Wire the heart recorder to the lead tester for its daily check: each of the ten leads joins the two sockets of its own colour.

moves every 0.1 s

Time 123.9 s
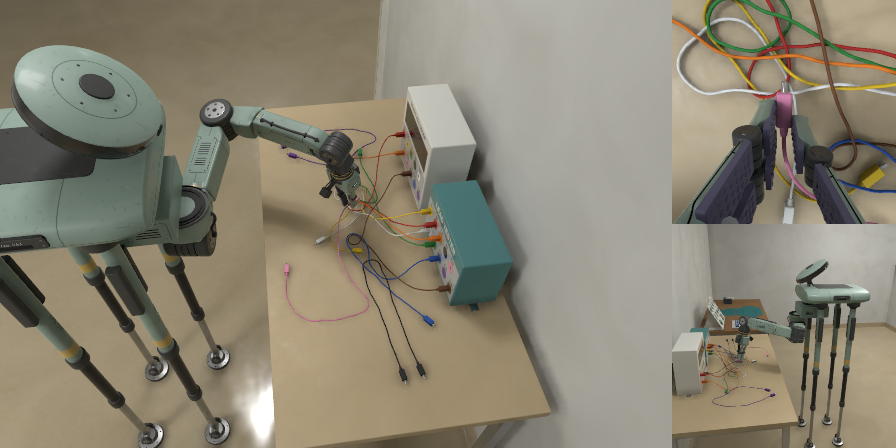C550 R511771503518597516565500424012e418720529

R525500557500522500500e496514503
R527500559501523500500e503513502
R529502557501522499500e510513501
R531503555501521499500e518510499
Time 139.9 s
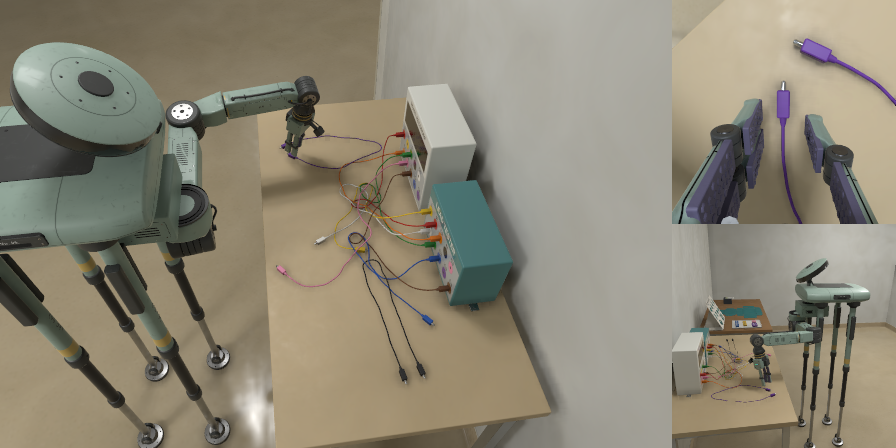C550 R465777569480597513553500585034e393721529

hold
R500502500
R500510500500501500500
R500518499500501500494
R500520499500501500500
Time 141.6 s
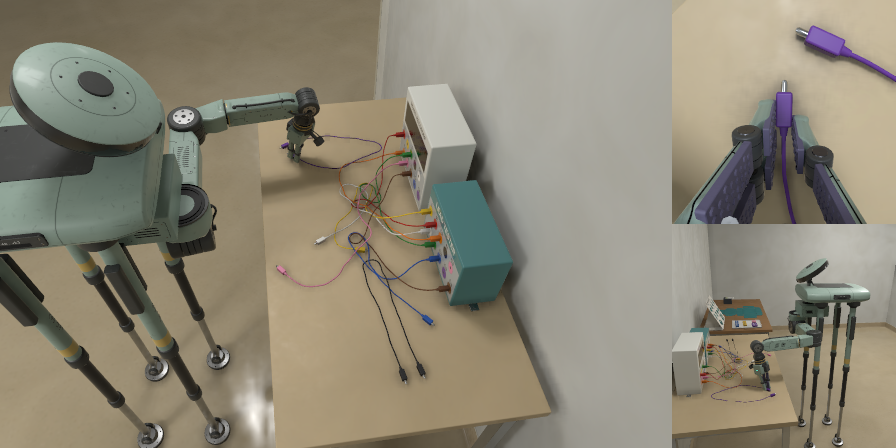C550 R465787568480597514554500584012e392726529

hold
R501492498500502500500e499494499
R503483495500505500500e499487498
R509476487500514500500
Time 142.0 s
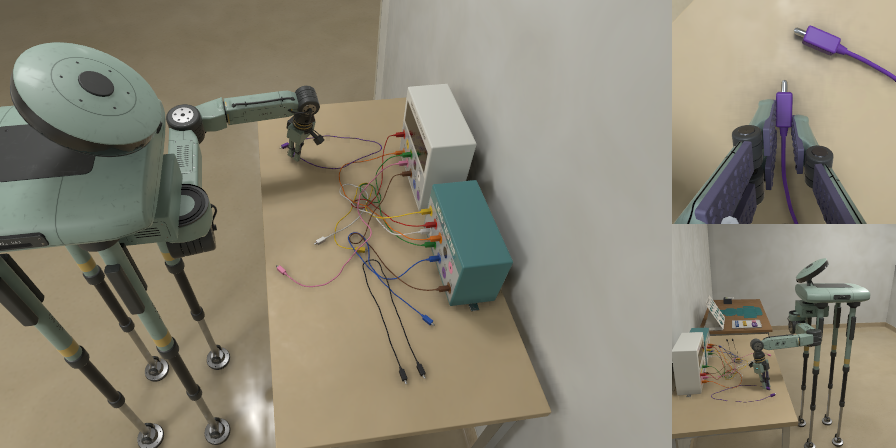C550 R465783567480597514557499582012e392723529

R516475479499523500500
R524477472499531500500
R529481469500535500500e506489499
R533485466500537500500e510490500
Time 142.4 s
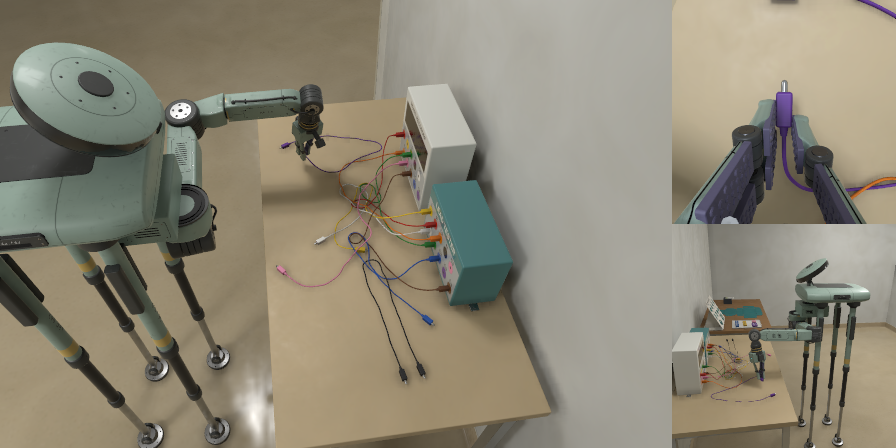C550 R473775558487597520582500557012e393719528

R535488465500537500500e513495501
R536491465500538500500e515499502
R536493467500537500500e517500502
R537494468499536500500e519501502
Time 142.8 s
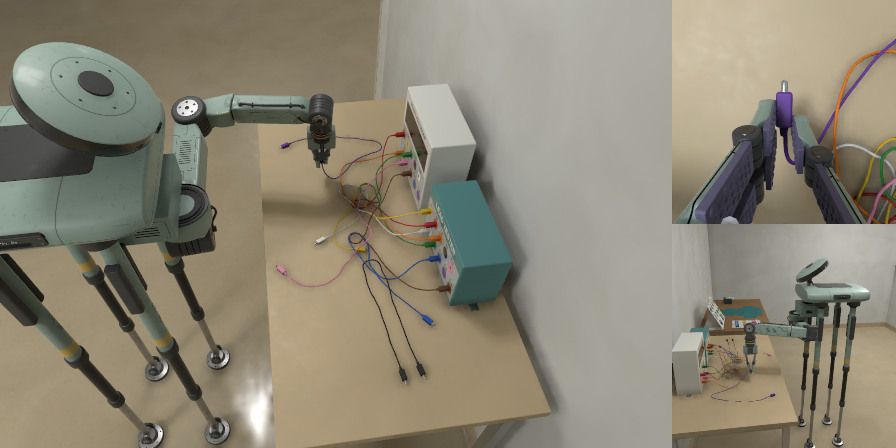C550 R490769542500597525600500499012e399717529

R538496468499536500500e523503502
R540498468500537500500e524504502
R540500470500536499500e524507502
R542501470499536499500e528508501
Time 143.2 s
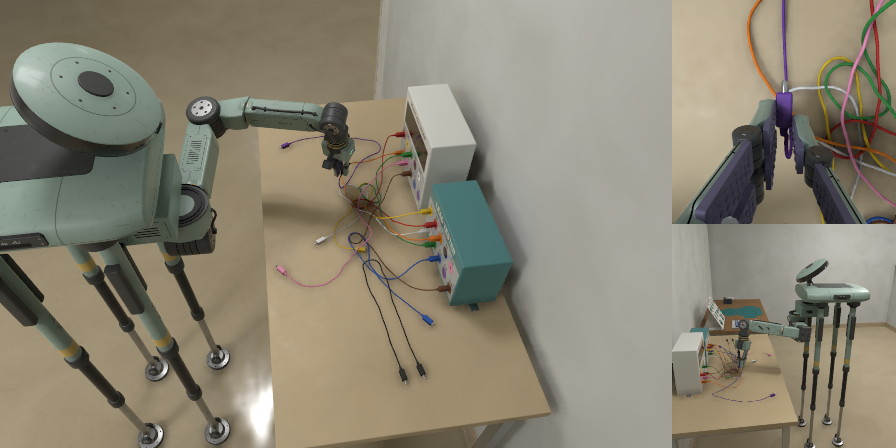C550 R506768528513597521585500448012e410719530

R543502471500536500500
R544504473500535500500
R545506476500533499500
R548509478500532499500e538510494
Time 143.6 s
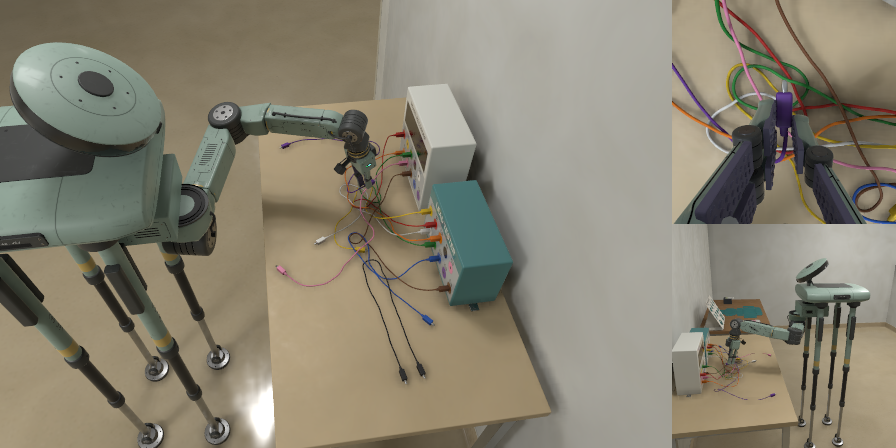C550 R525770517521597512549500413012e425723529

R550511481500530499500e542509491
R545513489500522499500e539511490
R540514495500515499500e533512490
R529512501501508499500e525506491
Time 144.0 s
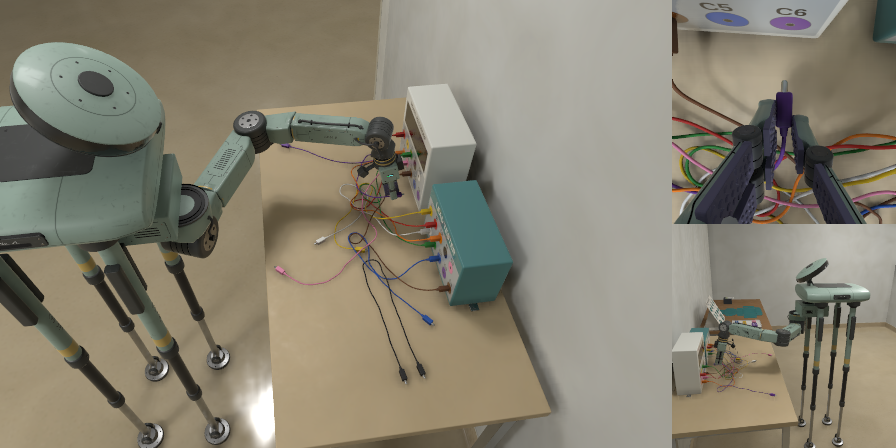C550 R544775511524597503516499401012e442727525

R519507503
R509503503
R503500501
R500500501
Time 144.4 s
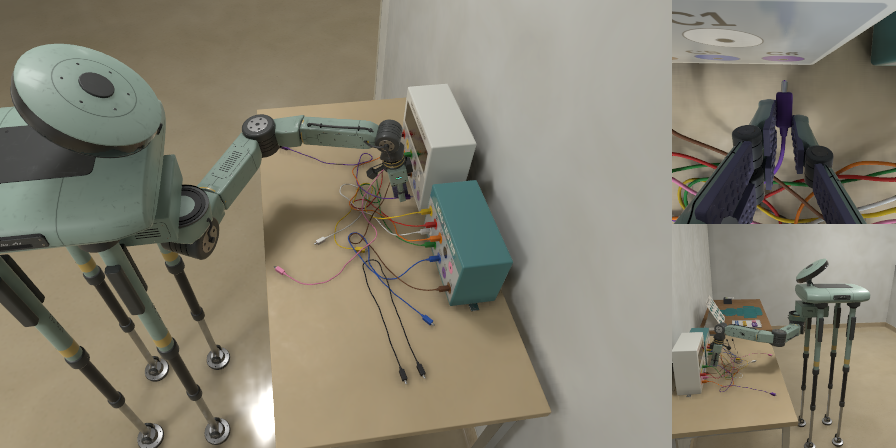C550 R549777512524597504514500401012e446728523

hold
hold
hold
R505500501
R510500502
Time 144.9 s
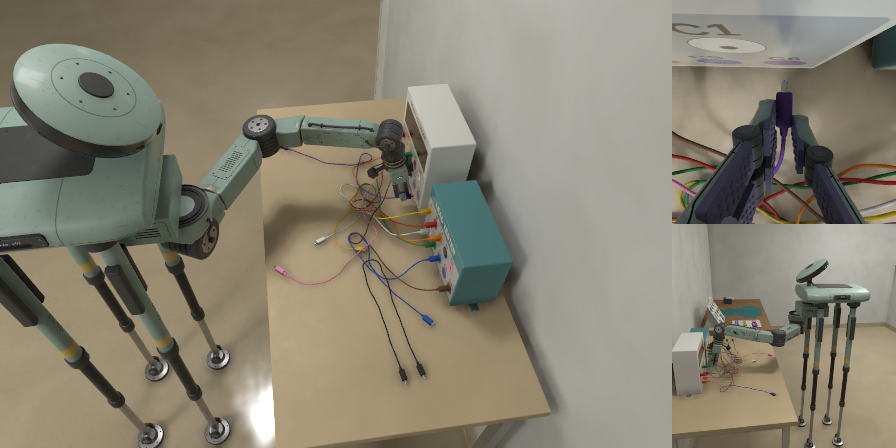C550 R551777512524597504514500401012e446728522

R511500501
R509500501
R508499501
R508500501
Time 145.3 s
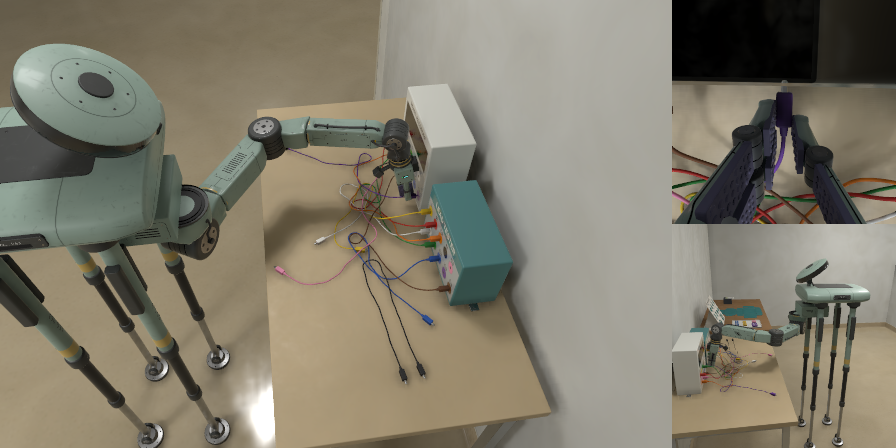C550 R554777513524597503514500401012e450729521

R511500501
R514500502
R513500502
hold
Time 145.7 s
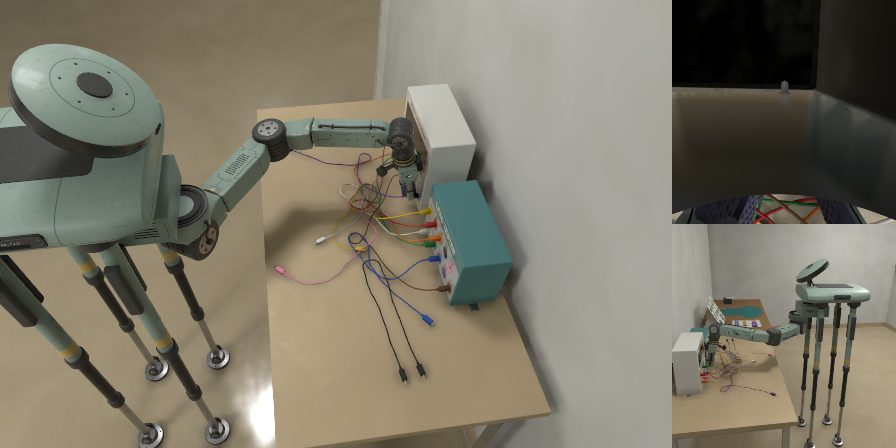C550 R556777513521598503514500401012e454729518

R511500502
R509500501
R504500501
R498500500
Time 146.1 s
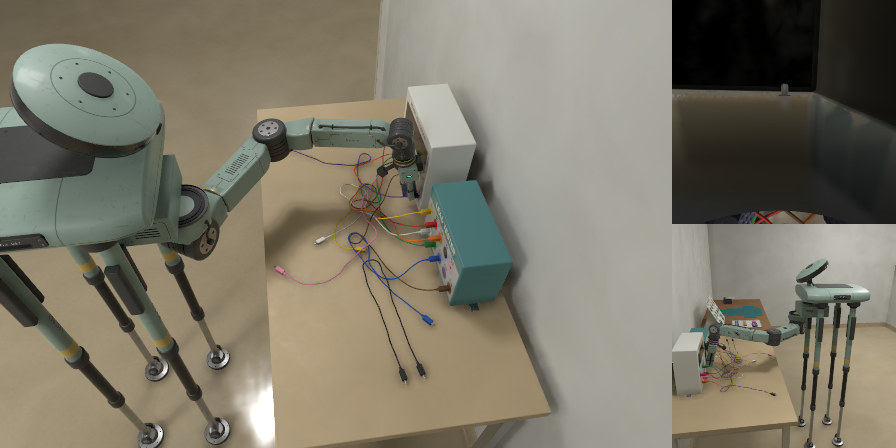C550 R556777513523597504514500401012e454729519

R497500500e492498505
R497500499
hold
hold
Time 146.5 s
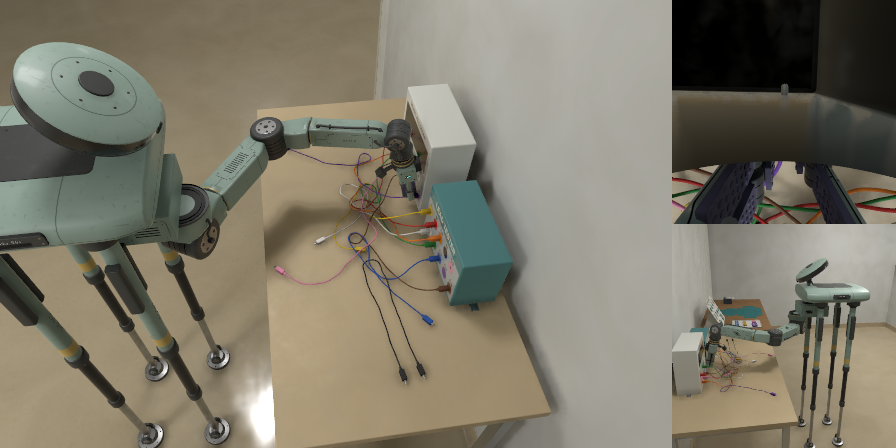C550 R556777513525597504514500401012e452728520

R500500500500500500500
hold
hold
hold
R499500500500500500510
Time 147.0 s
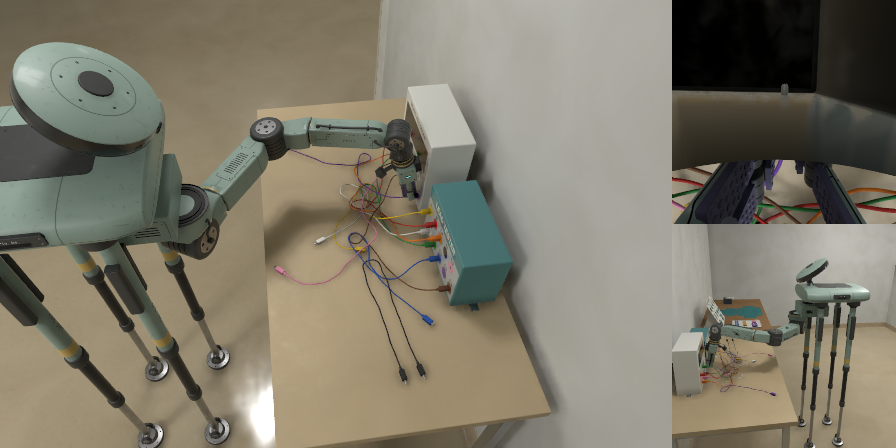C550 R556777513525597504514500401012e452728520

R499500500500500500509
hold
hold
R500499500500500500513
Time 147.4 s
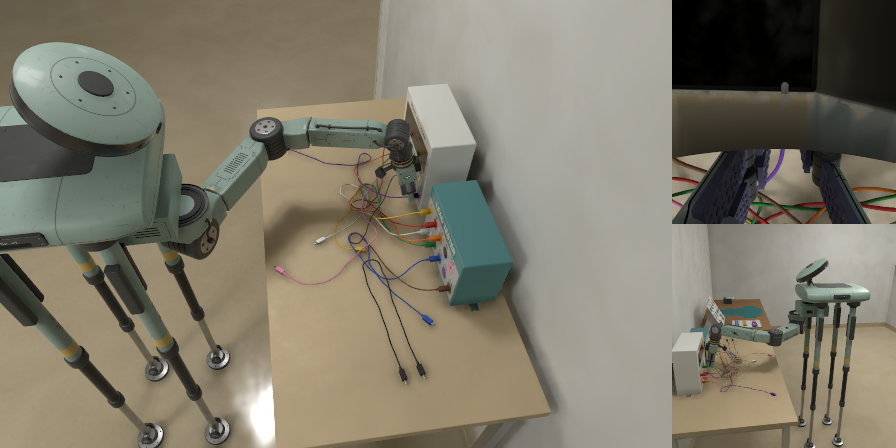C550 R556777513525597504514500401021e451728520

R497493500499500501500
R493486499499498501500
R481481501500492500500
R468480503500485500500e474485511
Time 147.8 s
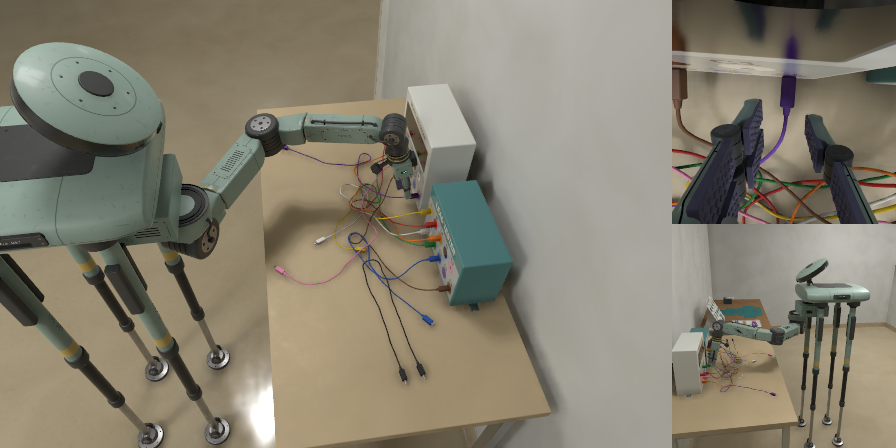C550 R550771513524597506522500402034e449726521

R458483510500478500500e466484513
R452486517500472501500e460487513
R451491522499469501500e461489511
R452493525499469500500e461490509
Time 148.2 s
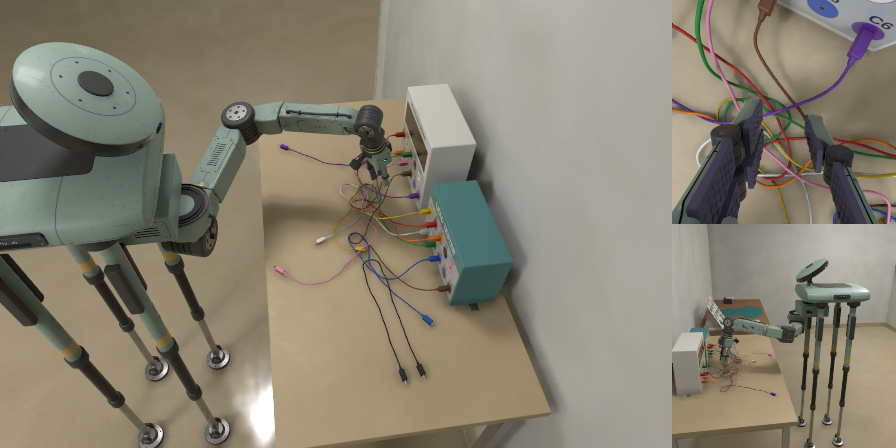C550 R531766521520597514559500419034e433720527

R453496528499469501500e462492507
R454498529500469501500e465494505
R454500531500468501500e466494503
R457501531500469500500e468496502
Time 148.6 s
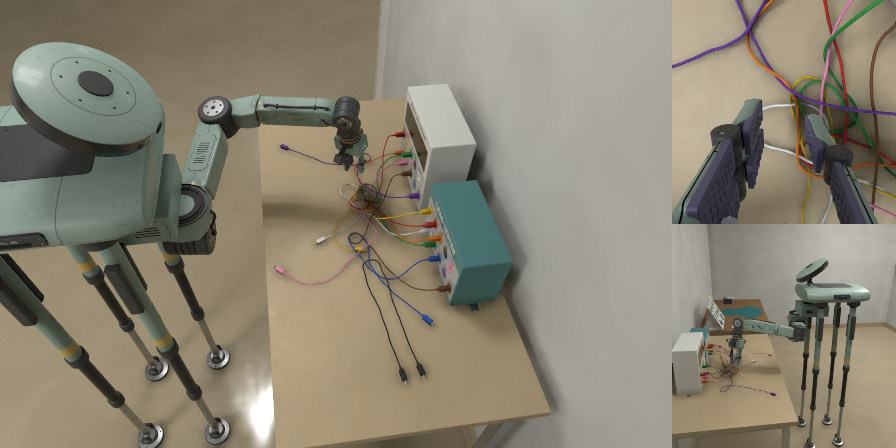C550 R512765533512597522588500453034e417717529

R457502532499468501500e471497501
R457503533499468501500e472497500
R458504533500469501500e474498499
R458505534500468501500e475498498
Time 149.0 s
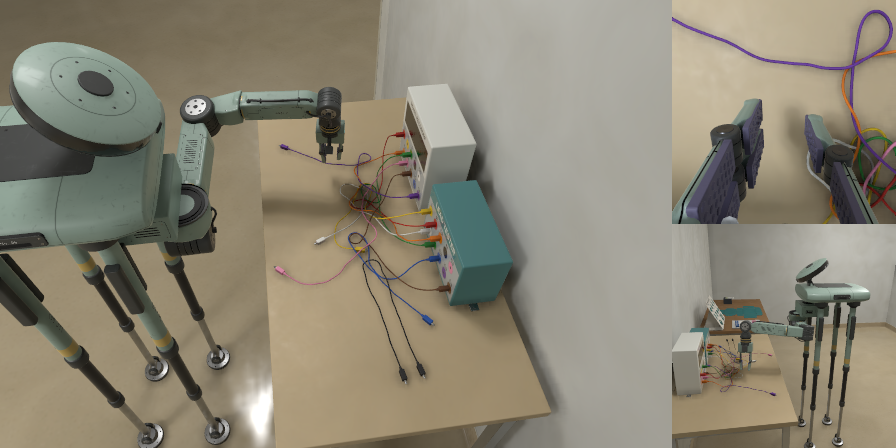C550 R493767547501597524600500498034e404717529

R460506534500469500500e479499498
R460506534500469500500
R460507534500469501500
R461508534500469501500
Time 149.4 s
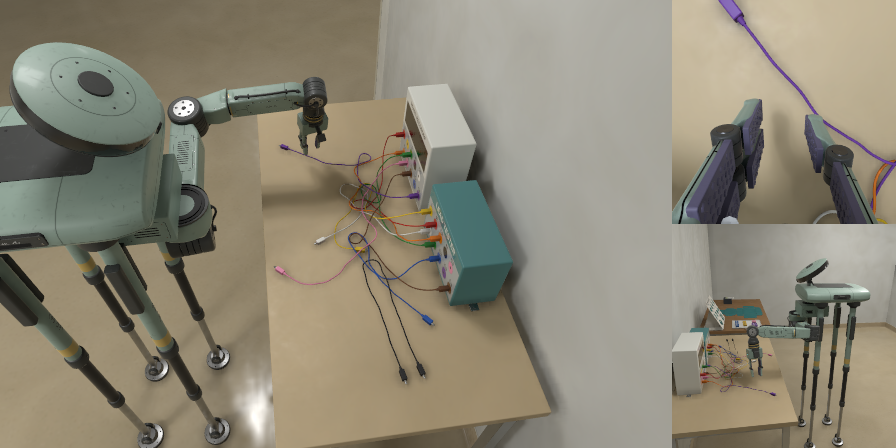C550 R477769562490597521590500543034e396717529

R461510536501467501500e489503499
R462511535501467500500e490503499
R468511530500471500500e495504500
R473512526500475500500
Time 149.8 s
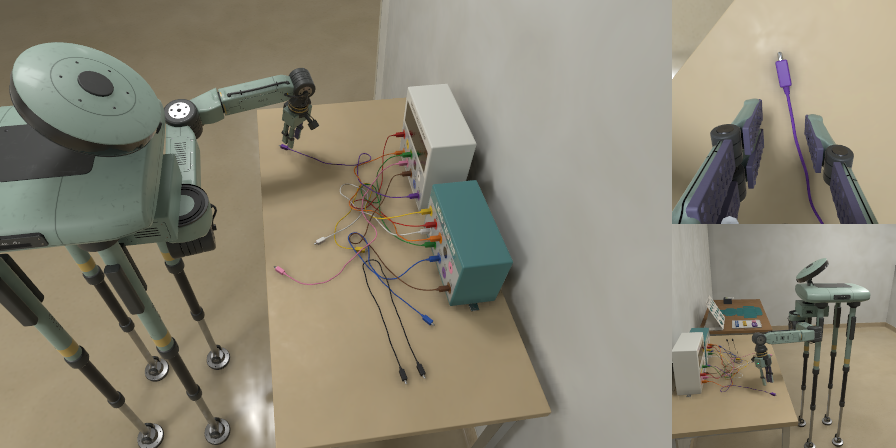C550 R462774576481597514562500578034e392719528

R482511518501482500500
R488510511501488501500
R495506505500495501500
R498503502500498500500
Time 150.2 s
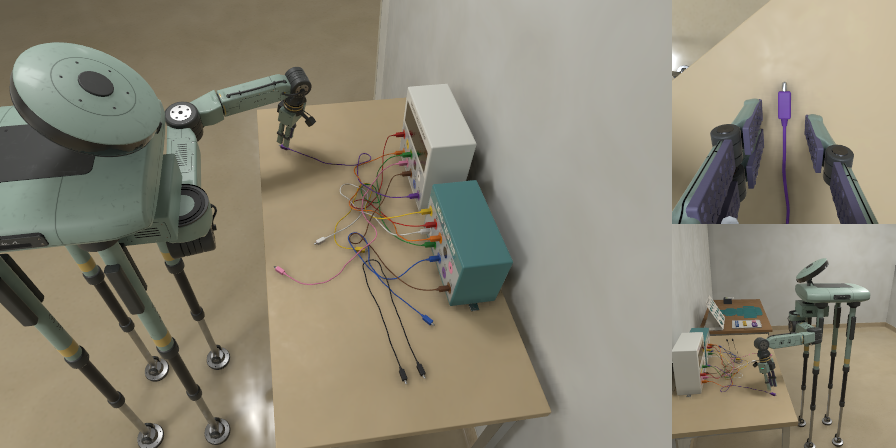C550 R457777580479597511549501587034e392722529

R500500500
hold
hold
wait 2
R501500500
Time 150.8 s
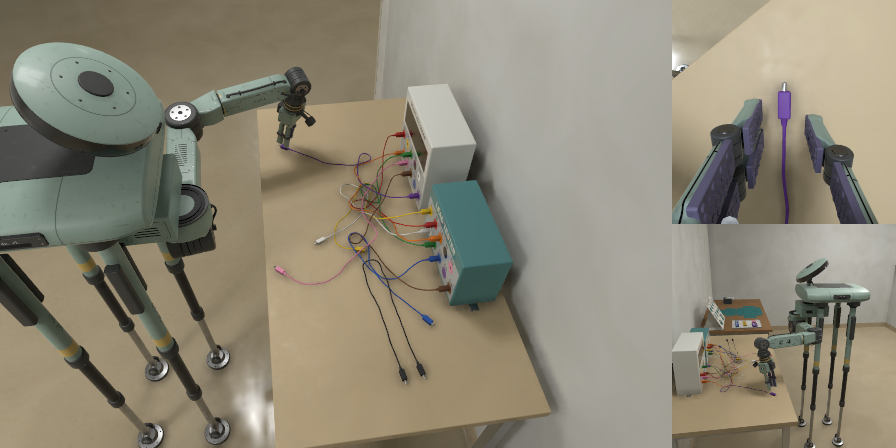C550 R457777580479597512549500587034e391722529

hold
hold
hold
R500510500
R500519500500501500494
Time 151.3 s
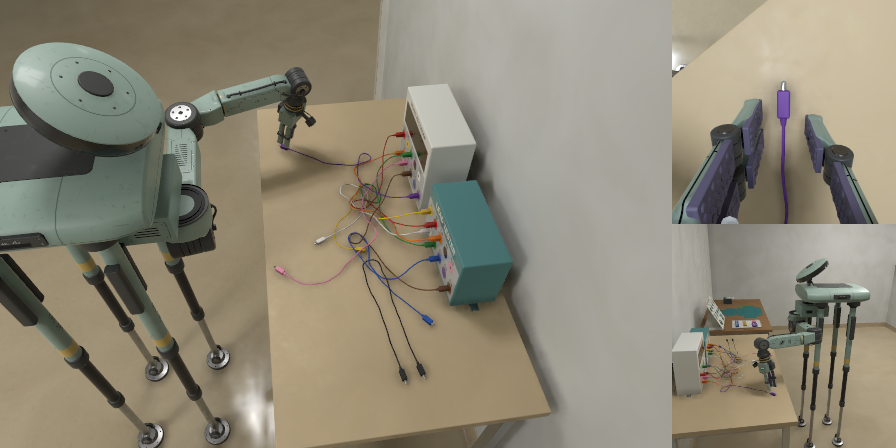C550 R458779580479597512549500587034e391723529

R499520500
R499516500500500500491e498504500
R500511499
R501507500
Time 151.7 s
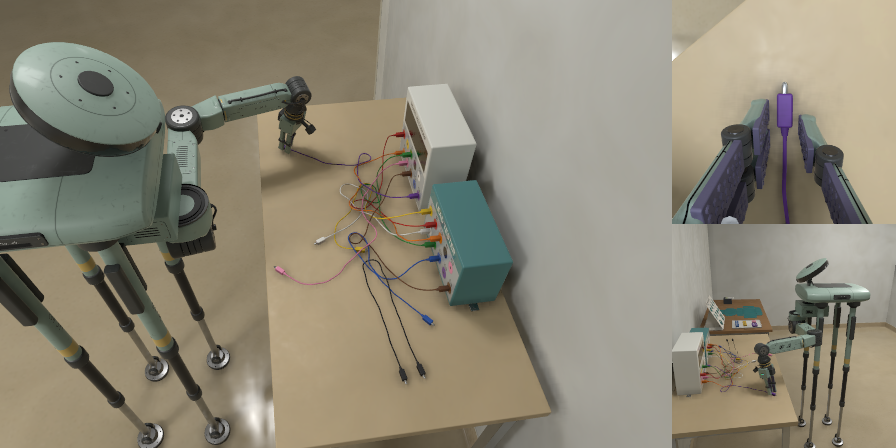C550 R457786580479597512549500587024e391725529

R500504500
hold
R500501500500500500476
hold
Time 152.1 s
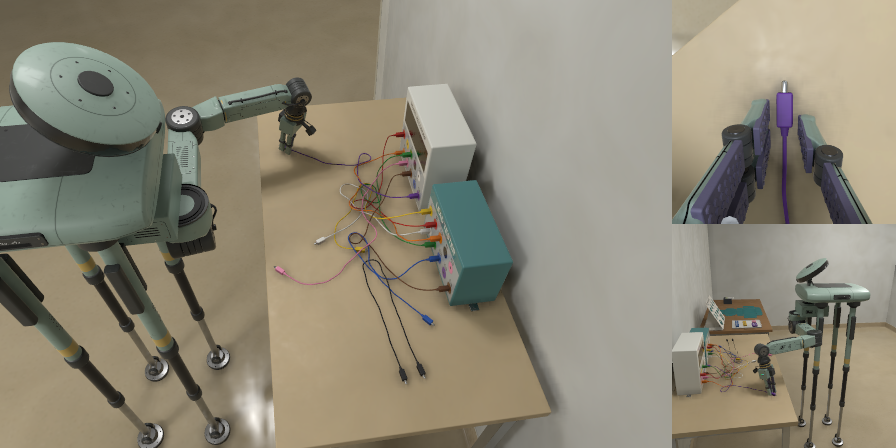C550 R457787580479597512549500587020e391726529

hold
hold
hold
hold
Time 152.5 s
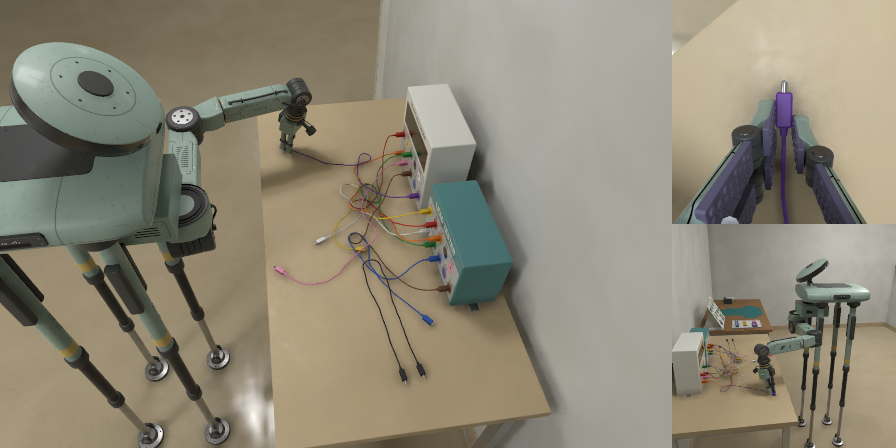C550 R457787580479597512549500587012e391726529

hold
hold
R500492498
R501482493500502500500
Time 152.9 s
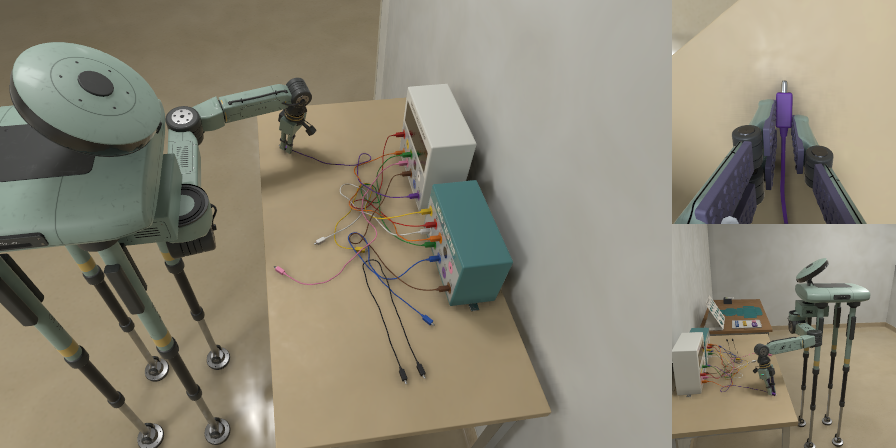C550 R457786580479597512549500587012e391725529

R505475482500509500500
R511474469500518500500
R516475458500525500500e490484495
R519478452500529500500e491485495
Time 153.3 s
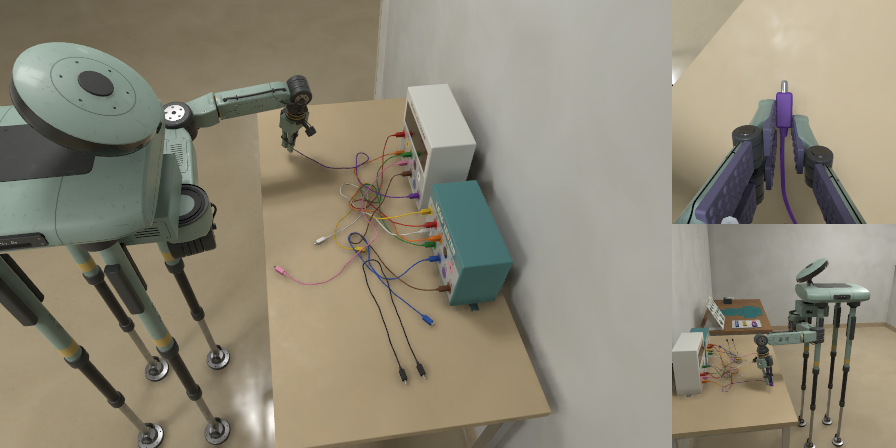C550 R461775568483597517568499573012e387720527

R521481449499531500500e495487496
R522484448499531500500e499492498
R523486448499531500500e503493499
R524488448499531500500e507494500
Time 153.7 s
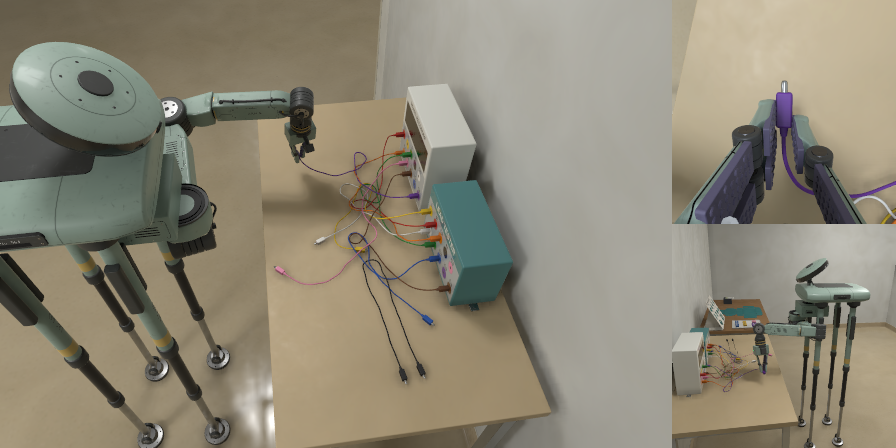C550 R470768546492597524593499536012e386715526

R525489447499531500500
R525490448499530500500
R526491447499531500500e520499504
R527492448499530500500e523497504
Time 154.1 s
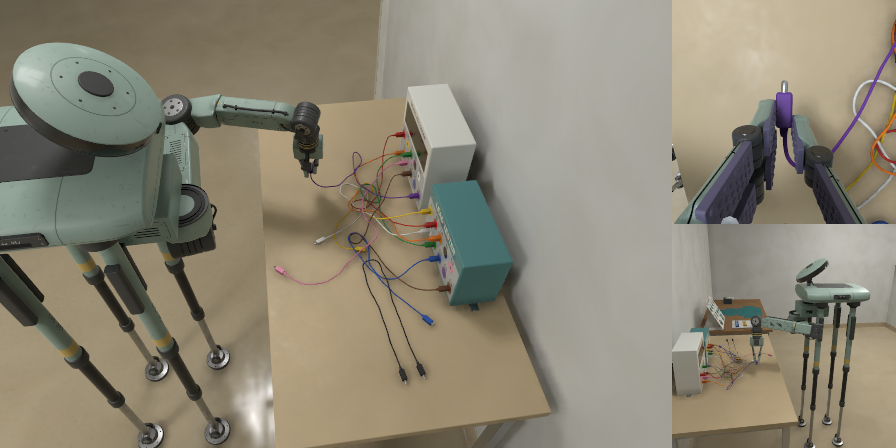C550 R481763524502597525600500491012e391714527

R528493448499530500500e528498504
R528494447499530500500e532498503
R528494448500529500500e536498502
R529495449500528500500e539499501
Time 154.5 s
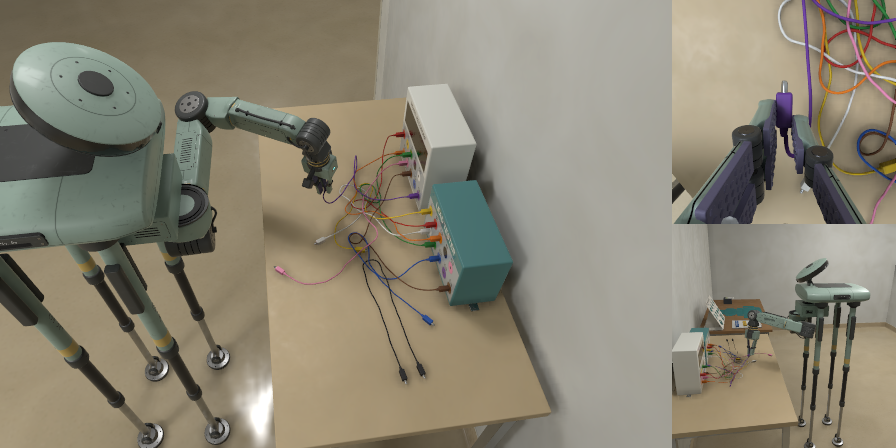C550 R492760501512597522587500450012e405713528

R531496448499528500500e543500499
R532497449499527500500e545500497
R532498450499526500500e546500494
R533500449499526500500e549501491
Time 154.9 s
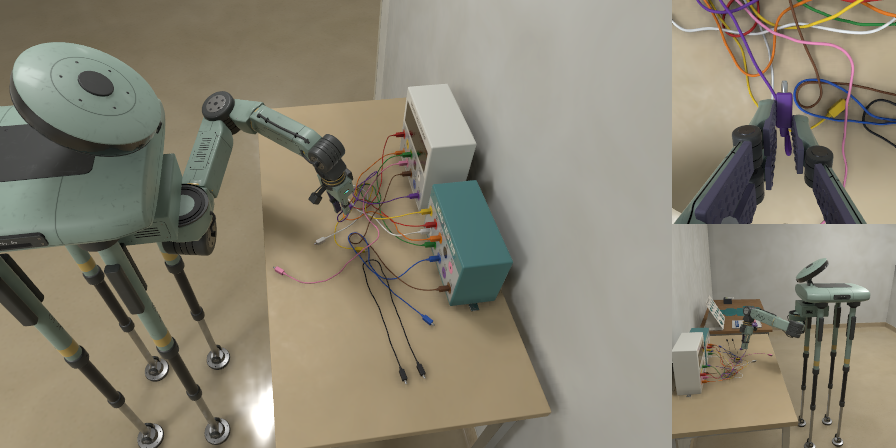C550 R505759480519597515560501420012e424712527

R536502449500525499500e550502488
R537502451500523499500e550502484
R539504451500522499500e551504480
R541506452499520499500e551505476
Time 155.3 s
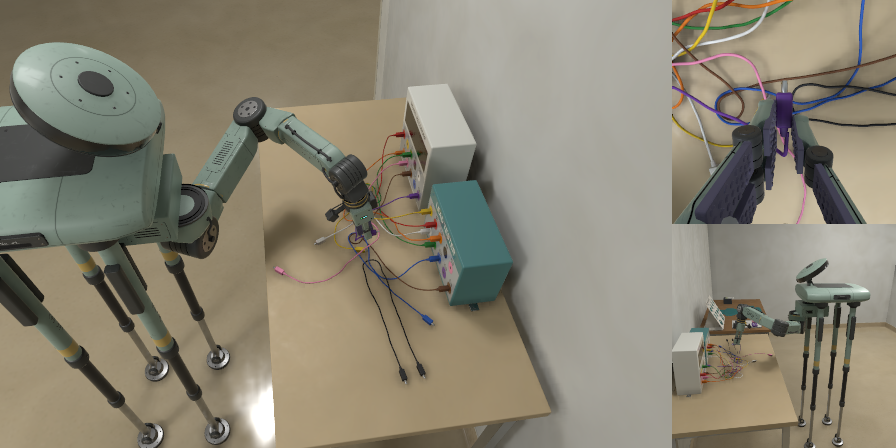C550 R521760458523597507529501404012e447713519

R544510456499514499500e549505473
R547514459500508499500e548506469
R549520466500504499500e544510468
R551524475e539514469
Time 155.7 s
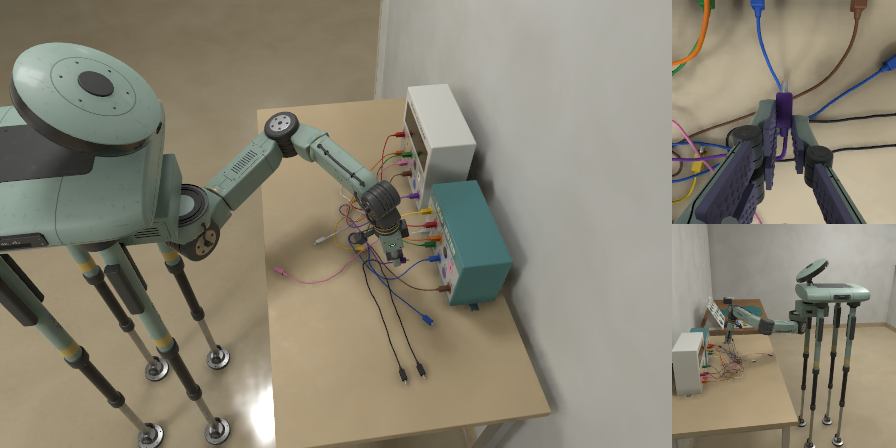C550 R540766440523597504514501401012e467715506

R545526489e528515477
R537525500e518515485
R528519506e511512491
R518512508
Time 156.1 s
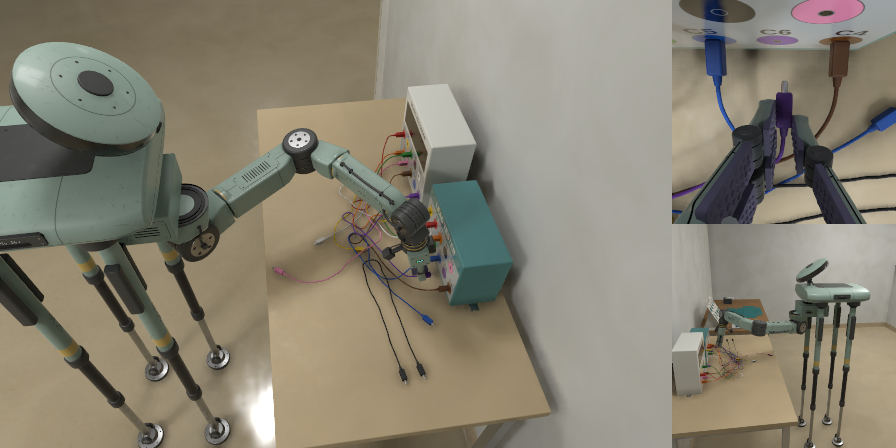C550 R556776437523597503513500401012e477721498

R509505506
R503502503
hold
hold
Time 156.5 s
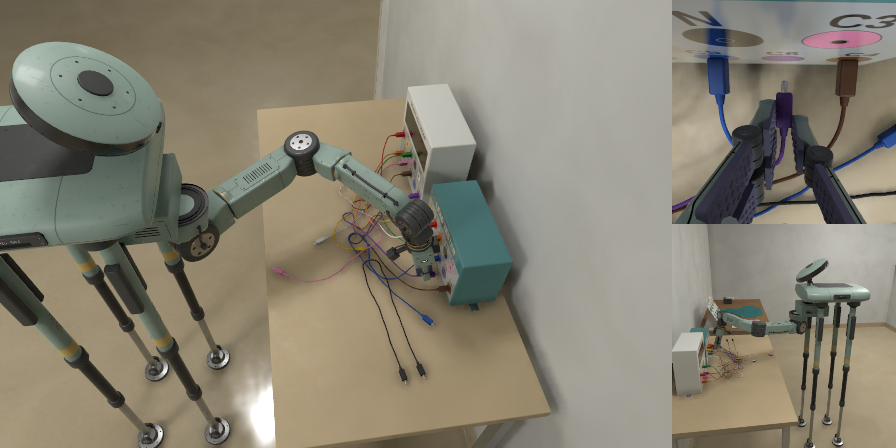C550 R559777439524597503514500401012e477722498

hold
hold
R505500501
R510500502
R511500502
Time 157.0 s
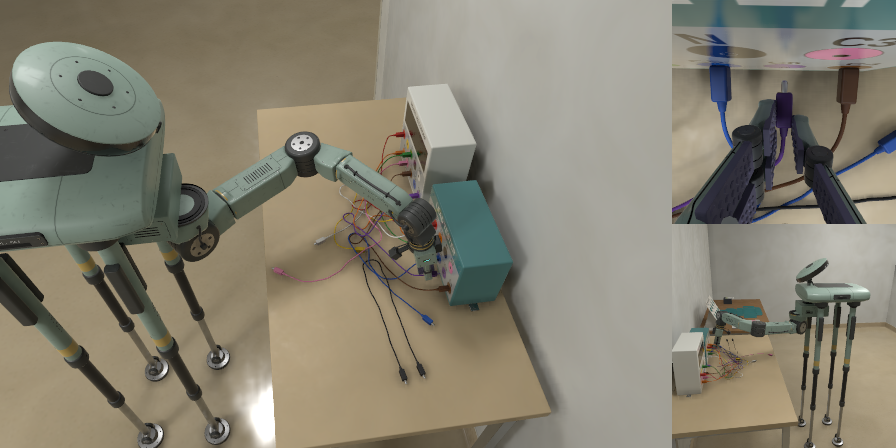C550 R560777439524597503514500401012e478723497

R509500501
R508499501
R508500501
R512500501
